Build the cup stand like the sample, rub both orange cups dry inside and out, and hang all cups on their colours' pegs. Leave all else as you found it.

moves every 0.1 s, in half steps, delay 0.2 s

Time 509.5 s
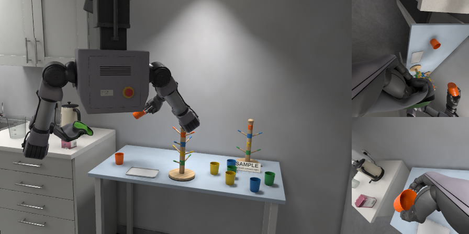C513 R452606735421556476504544590050t516514624i523579625m505578625r488543556l472541550e521603655 L369624675589474537469405507002t510469625i521452625m505452626r488457556l472460551e349619581

B507438467
B508434464
B508432463
B508429462
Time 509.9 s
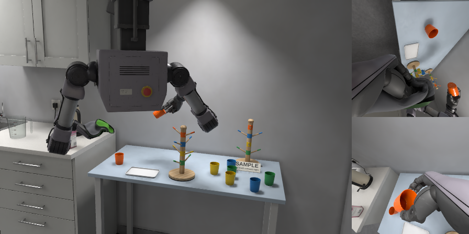C513 R487605744419556483512544589050t516514624i523579625m505578625r488543556l472541550e549603657 L400624692592473528470405509002t510469625i520452625m505452626r488457556l472460551e370619600

B508431463
Rt501527495 B508433463
B507438466
B506443469
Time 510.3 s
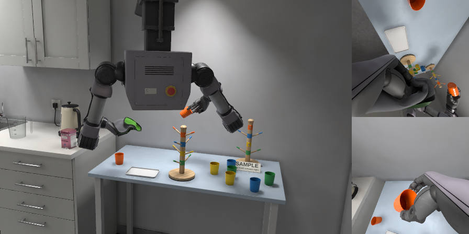C513 R531605750418556492522544587050t516514624i523579625m505578625r488543556l472541550e582603657 L438624708595473518471405513002t510469625i520452625m505452626r488457556l472460551e398619619

B506450473
B505460478
B504471484
B503481489
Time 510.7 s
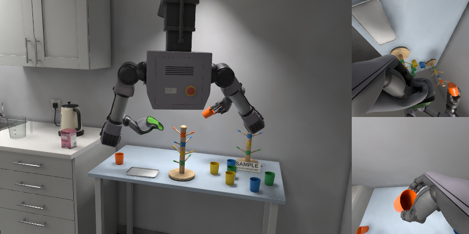C513 R563605751417556499529544585050t515514624i523579625m505578625r488543556l472541550e606603655 L467624717596473510472405515002t510469625i520452625m505452626r488457556l472460551e420619632

B501491495
hold
hold
hold
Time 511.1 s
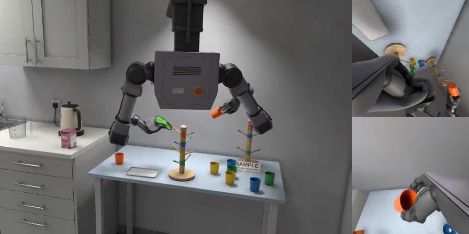C513 R570605751417556500531544584050t515514624i523579625m505578625r488543556l472541550e612603654 L474624718596474509472405516002t510469625i520452625m505452626r488457556l472460551e426619634

hold
hold
hold
hold
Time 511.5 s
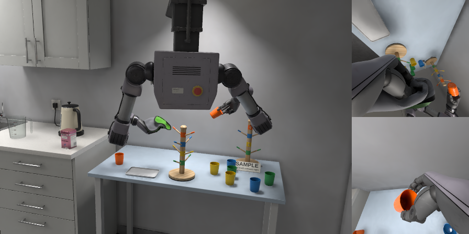C513 R570606751417556500530544584050t515514624i523579625m505578625r488543556l472541550e612603654 L473624718596474509473405516002t510469625i520452625m505452626r488457556l472460551e425619634

R488496500498502504500 L509494528513502494500
R476494499495502510500t504527495 L517488556528504489500
R463490502493504514500 L527482578541506485500
R458488501492504517500 L534476585548506483500
R450486499489504519500 L540468584555508481500
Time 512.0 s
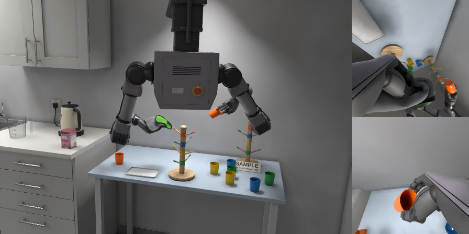C513 R567605751415552500529548583050t515514624i523579625m505578625r488543556l472541550e609605655 L475622725595468503468405504002t510469625i520452625m505452626r488457556l472460551e430619643

R450486499489504519500 L542462573557508482500
R447484499489506519500 L544458560559508481500
R450486499489506519500 L541456548558506483500
R450484499489504519500 L536456536558506483500
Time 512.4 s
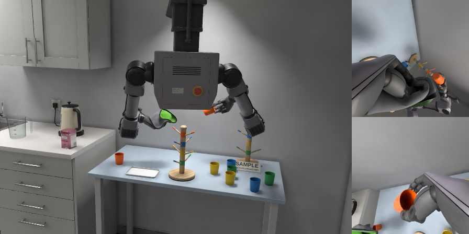C513 R556601750409541500525557578050t516514624i523579625m505578625r488543556l472541550e600609658 L484615741589458482454416470002t512470625i520452625m505452626r488457556l472460551e439614660

R450484499489502519500 L533454529558506483500
R450482499489502519500 L528454520558504483500
R448484498487502520500t501527495 L524456511561502484500
R448482498486502519500 L517460504561500484500
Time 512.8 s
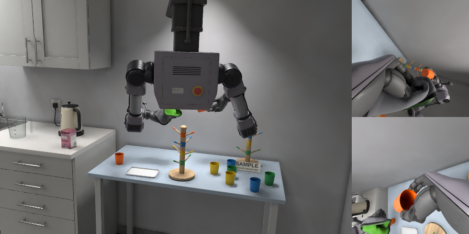C513 R545598750404528500519567572050t516514624i523579625m505578625r488543556l472541550e591612661 L491606747582460460443441442002t513470625i520452625m505453626r488457556l472460551e443609669

R448482498488502518500 L512462500560500482500
R448482498488502518500 L506464498560498482500
R448482498488502518500 L501468494560496482500t503474491
R450482497487500516500 L496472491557496482500
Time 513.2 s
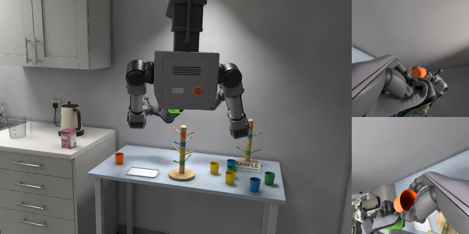C513 R534593750401514500511575565050t515514624i523579625m505578625r488543556l472541550e580614664 L494598747578471444438478425002t514470625i520452625m505454625r488457556l472460551e445606673

R448480498487500516500 L491476489557494482500
R448480498487500516500 L487480487559492481500
R450480497488500515500 L484484487559490481500
R457484497490500514500 L482488488558488479500
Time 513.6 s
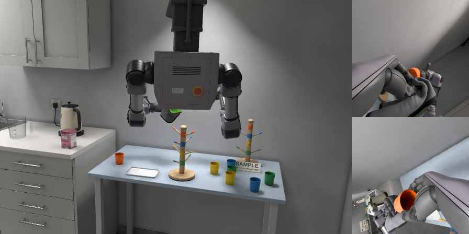C513 R524589749400502499502582558050t515514624i523579625m505578625r488543556l472541550e569615666 L493593745578486438441519422002t515470625i521451625m505454625r488457556l472460551e443605675

R463484498490500511500 L479490490558486479500
R476490499493498507500 L476494492556486480500
R484492498496498505500 L474496493555484478500
R493496500 L473500499554480477500
